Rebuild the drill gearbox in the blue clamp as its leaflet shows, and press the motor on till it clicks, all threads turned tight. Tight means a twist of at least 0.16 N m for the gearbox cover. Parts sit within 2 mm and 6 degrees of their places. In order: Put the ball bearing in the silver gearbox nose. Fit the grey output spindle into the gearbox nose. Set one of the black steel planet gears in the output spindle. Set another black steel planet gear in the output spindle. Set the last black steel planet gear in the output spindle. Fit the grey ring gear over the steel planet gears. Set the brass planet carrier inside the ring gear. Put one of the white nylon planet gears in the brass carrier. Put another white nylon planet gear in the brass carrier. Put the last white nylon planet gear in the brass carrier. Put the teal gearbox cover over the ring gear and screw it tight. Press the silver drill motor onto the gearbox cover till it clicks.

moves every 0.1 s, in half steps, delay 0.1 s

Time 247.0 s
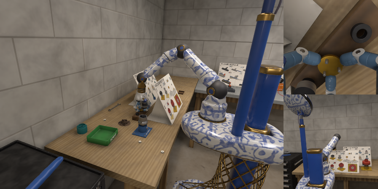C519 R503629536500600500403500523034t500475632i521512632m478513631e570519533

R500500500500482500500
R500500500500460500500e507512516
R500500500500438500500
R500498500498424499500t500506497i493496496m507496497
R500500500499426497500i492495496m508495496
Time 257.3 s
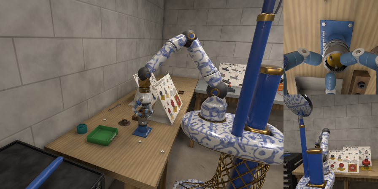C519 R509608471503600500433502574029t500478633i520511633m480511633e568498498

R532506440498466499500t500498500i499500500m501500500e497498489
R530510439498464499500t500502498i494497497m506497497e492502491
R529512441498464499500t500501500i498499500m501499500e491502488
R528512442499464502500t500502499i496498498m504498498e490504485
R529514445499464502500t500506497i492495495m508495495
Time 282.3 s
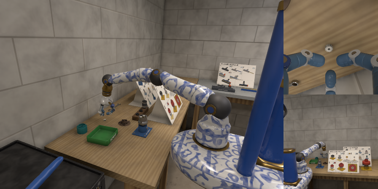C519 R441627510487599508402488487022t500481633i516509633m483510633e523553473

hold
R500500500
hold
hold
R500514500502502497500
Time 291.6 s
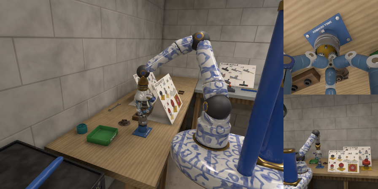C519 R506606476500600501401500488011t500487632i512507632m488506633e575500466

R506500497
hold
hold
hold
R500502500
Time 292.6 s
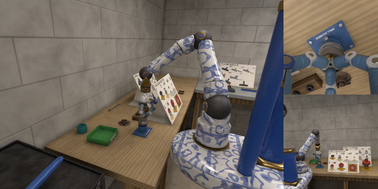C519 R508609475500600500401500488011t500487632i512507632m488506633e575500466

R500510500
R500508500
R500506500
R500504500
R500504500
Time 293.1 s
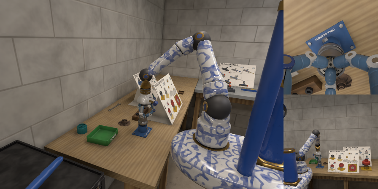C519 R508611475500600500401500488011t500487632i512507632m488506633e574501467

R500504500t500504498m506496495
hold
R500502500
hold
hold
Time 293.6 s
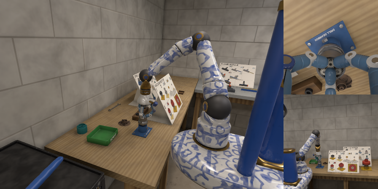C519 R508611475500600500401500488011t500487633i512507632m488506633e574501468

hold
Rt500502499i497499498m503498498
Rt500500499i499500500m501500500
Rt500499500i501501500m499501500
Rt500498500i502501500m498501500
Rt500497500i503501500m497501500
Rt500496500i503502500m497502500
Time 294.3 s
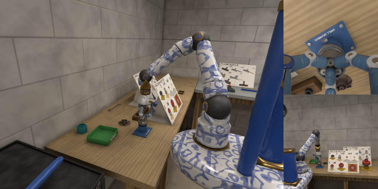C519 R508611475500600500401500488013t500485633i513507632m487507633e574501468

hold
Rt500499500
hold
hold
R497482501502498504500
R488466500505496507500t500497500i502501500m498501500e517486482
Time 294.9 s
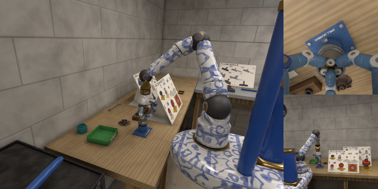C519 R508611475500600500401500488019t500482633i515509633m485509633e574501467

R469462498508490514500t500492500i507504500m493504500e513486482
R446468497512486519500t500487501i512507500m488507500e500488484
R426474497514482524500t500485504i515508506m485509506
R412482496517480526500t500485510i515509512m487508510
R405490497517476526500t500486512i514508513m488507512
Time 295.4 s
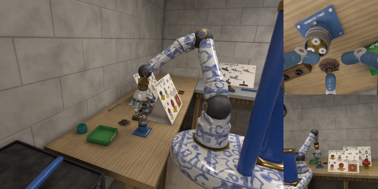C519 R495603475484598509404487476048t500468635i528516636m472516636e573498463

R402496498516474525500m491505508
R400500499515474522500
R395502496516472521500t500498502e447526516
R390506495515470518500t500499500
R391510498514470512500t500499500
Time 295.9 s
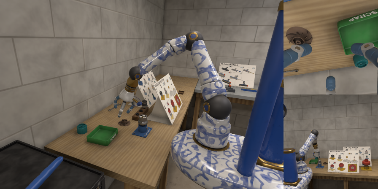C519 R468602475463591516416475452074t500456647i539523647m461522646e559504467

R391514498510470506500
R391516498511472501500
R390518500509472496500
R388520499508472491500
R390526500505474487500e400602494
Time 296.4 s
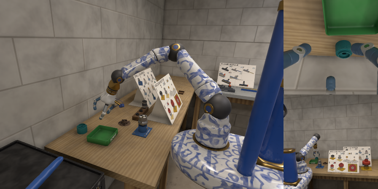C519 R439606475459590513432479430074t500455647i539523647m461523646e538523471

R394532497503476483500e394612472
R405538497501480482500e394612447
R421540497502484485500e399608427
R445540499501488487500e421598421
R469536498500490491500
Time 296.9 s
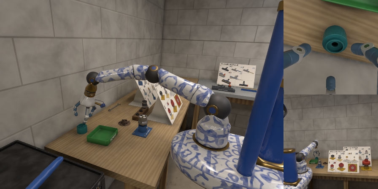C519 R415615474472596506444489418074t500455647i539523647m461523646e512552458

R487524499
hold
R499500502503500499500
R500500500501500498500
hold
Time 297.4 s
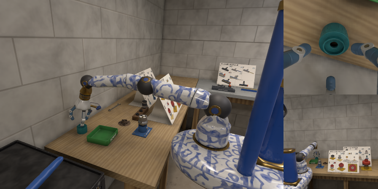C519 R413619474475597506447491416074t500455647i539523647m461523646e508557452

hold
hold
R505500498 B502500500
R512500495 B506500500
R516500495 B509500500
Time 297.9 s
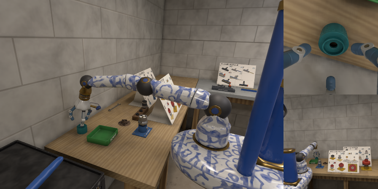C519 R413619474475597506446491416074t500455647i539523647m461523646e509555455

R520500493 B511500500
R521498491 B511500500
R517498494 B510500500
R512500495 B507500500
hold
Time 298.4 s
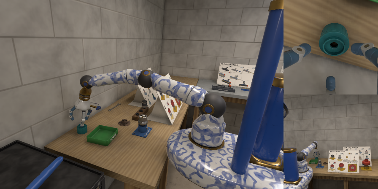C519 R413619474475597506446491416074t500455647i539523647m461523646e509549463

hold
hold
hold
R501506498500500496500
R505514496501500489500
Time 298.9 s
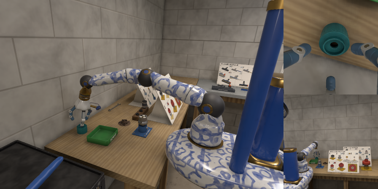C519 R413619474476597506446492416074t500455647i539523647m461523646e509549463

R506524494502500485500
R504534493500502484500
R503540495
R502544497
R502536501
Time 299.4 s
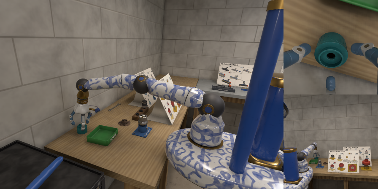C519 R414627473485599506445497416074t500455647i539523647m461523646e503558457

R502526501
R500514500
hold
hold
Rt500503497i498498498m504498496
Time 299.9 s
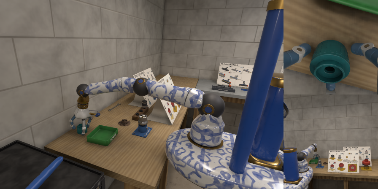C519 R414632473485599506445497416074t500456647i539523647m461522646e503559457

Rt500507492i493496492m509495490
Rt500511489i490494487m510494488
Rt500507493i496498494m504498494
Rt500503497i498499497m501500498
Rt500506502i491495500m508495499
Rt500513499i480488494m518489493
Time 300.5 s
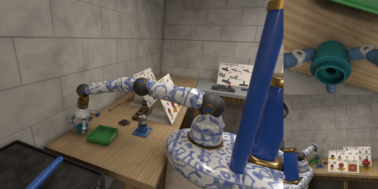C519 R414632473485599506445497416056t500464637i532519637m470518636e503559457

Rt500520494i474484488m525485487
Rt500521492m523487488
Rt500521491
Ri476487488m521489490
Rt500520491
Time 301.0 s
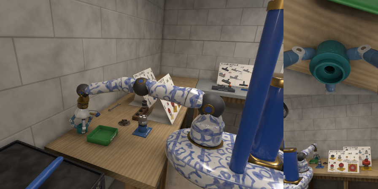C519 R414632473485599506445497416052t500465640i530517638m472516636e503559457

Ri477487489m520489491
R500498500t500519492
R500486500500498500500i478487490m519489491
R504470500t500518493
R515454502501498498500
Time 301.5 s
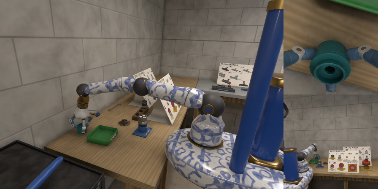C519 R414629473485599506446497416052t500465640i530517639m472516636e504557457

R530444503501496498500
R553438504498492499500
R575438506498492499500e572418568
R593446506499490497500
R600454506498490496500
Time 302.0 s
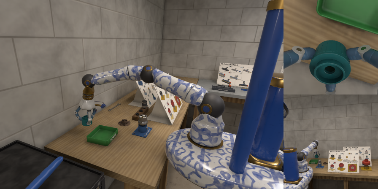C519 R427616474485599506450498413052t500465640i530517639m472516636e519538471

R604462506498490496500
R604468506498488496500t500519492i479487490m519490492
R606474507498488496500e588446531
R606478507498488495500e591454526
R609480506498488495500
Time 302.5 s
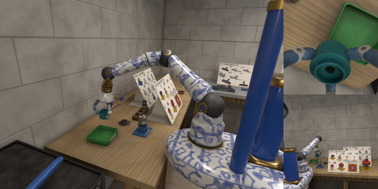C519 R454607475486599504459498409052t500465640i530517639m472516636e543521479

R607482505498488496500
R609486506498488496500
R608488508498490496500e594470505
R607492505496490495500
R606494507498490496500
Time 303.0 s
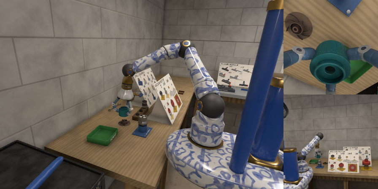C519 R482603477487599503469499405052t500465640i530517639m472516636e568510480

R597498507498492496500
R583500503498494496500
R563506503498494496500
R545508502
R524506502t500519491i479486490
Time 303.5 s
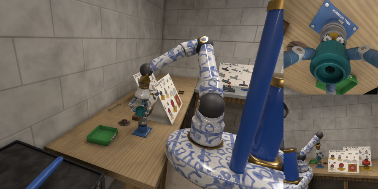C519 R504604478489599501475498403052t500465640i530517639m472516636e585506476

hold
hold
hold
R500502500
R498506499504500500500
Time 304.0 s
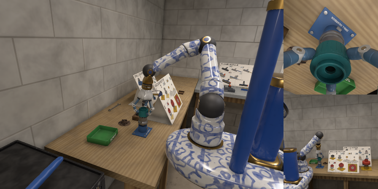C519 R506604478489599501475498403052t500465640i531517639m472517636e585506476

R497508501
R498508499
R500506500
R500504500
R500504500
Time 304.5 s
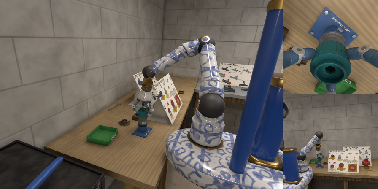C519 R505606478489599503475500403052t500465640i531517639m472517636e584506476

R500504500t500520490i478486489m518488492
R500506500
R500508500e502508508
R500510500
R502510501
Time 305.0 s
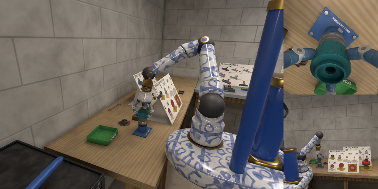C519 R505608478489599503475500403052t500466640i530518639m472517637e584507478

R500510500
R500510500
R500510500
R500510500
R500510500
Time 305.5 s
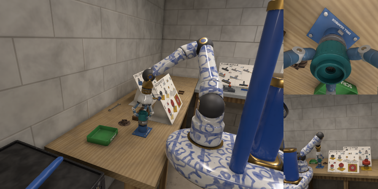C519 R505611478489599503475500403052t500466640i530518639m472517637e583508478

hold
R500504500
R500504500
R500506500
R500504500
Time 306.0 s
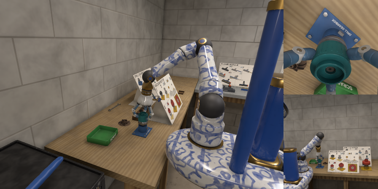C519 R505613478489599503475500403052t500466640i530518639m472517637e582509479

R501504498
R501504498
hold
R500502500
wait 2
R500500500
hold
Rt500521489i478485489m519489492
hold
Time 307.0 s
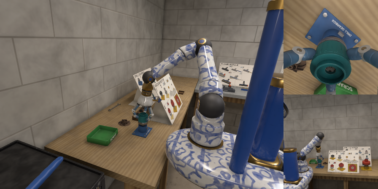C519 R505613478489599503475500403053t500465640i531518639m472517637e582509479

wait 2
Rt500511496i488492496m510494497
Rt500499500i499500500m501500500
Rt500499501i500500501m500500501
Rt500500501i501501502m499501502
Rt500499503i501501504m499501504
Rt500498504i502501505m498501505
Rt500493506i508504506m492504508
Rt500491504i508504504m490505506
hold
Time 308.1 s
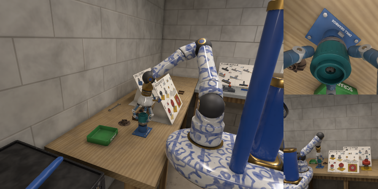C519 R505613478489599503475500403067t500459646i537522646m465521645e582509479

Rt500495500
Rm498501500
hold
R500500500498500495500
R500500500496500482500
R500498500497500480500t500505498i496498498m504498498
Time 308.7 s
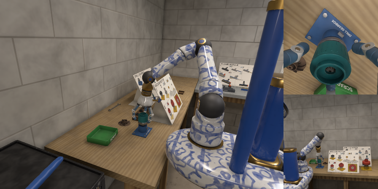C519 R506613478492600502475500403079t500452647i541524647m459524647e579510480

R498498499498500487500t500507499i491495498m509495499
Rt500502500i499499500m501499500
Rt500501500i500500499m500499500
Rt500500499
Rt500505494i496497493m504498493
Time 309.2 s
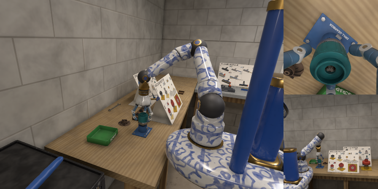C519 R506613478500600500475500403070t500457646i537521646m463521646e576510481

Rt500509490i491495488m509495488
Ri496498494m504498494
Ri496498494m504498494
Rt500504501i495497500m504498500
Rt500510500i485491495m514492495
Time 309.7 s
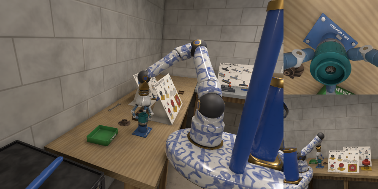C519 R506613478500600500475500403056t500464637i531518636m470518636e576510481

Rt500519496i477486490m522487490
Rt500521493i476485488m524486488
Rt500520492i477486488
Rt500519493i478487489m521488490
Rt500518493i478487490
Rt500517493i479487490m520489490
hold
R500500500500506500500t500517494i480488491m519489491
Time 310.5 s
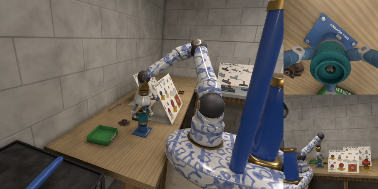C519 R506613478500600501475501403052t500465640i529517637m472516637e576510481

R500500500500520500500
R500500500500530500500
R502502501499534502500
R502502501499534502500
R502502501500534500500
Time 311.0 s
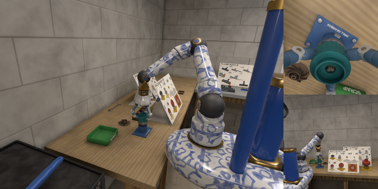C519 R506613478500600501455501411052t500465640i529517637m471516637e575508478

R501502498500550500500e492488486
R501502498500580500500
R501502498501604503500
R503502499501612503500t500517493i481487491e478472465
R503502499501614503500
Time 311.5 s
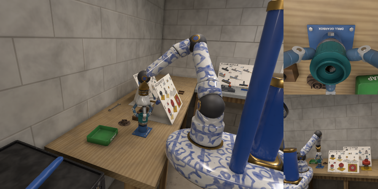C519 R506613478500600501410500457052t500465640i529517637m471516637e571502471

R503502499500612500500
R501502498500612500500e478482467
R501502498502612501500m521488489
R501502498502614501500
R501502498502614501500
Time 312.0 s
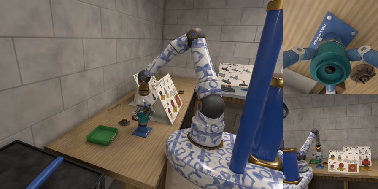C519 R506614478500600501416500555052t500465640i529517637m471517637e564497462

R501502498502612501500e483488474
R501502498502612501500
R501502498502612501500
R499500497502612501500
R498500499502614501500
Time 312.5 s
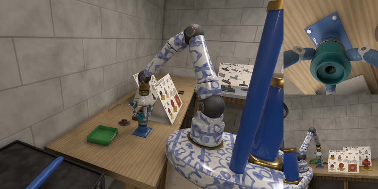C519 R506614478500600500513500599052t500465640i529517637m471517637e559494455

R498502499502614501500e484494479
R498502499503612499500
R498500499503612499500
R498500499502612501500t500510497i490493497m511494496
R500500500502612501500t500499500i499500500m500499500
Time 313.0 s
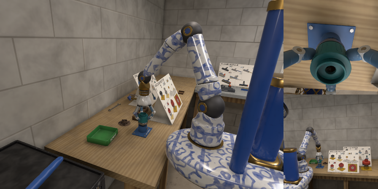C519 R506614478500600501587500549052t500466640i530517638m472517637e555492449

R499500502500588500500t500499501i500500501m499500501
R497502501500544500500t500499501i501501502m499500502
Rt500499503i501500504m499501504
R500502500t500499503i502501504m499501504
Rt500493506i507504507m492504508
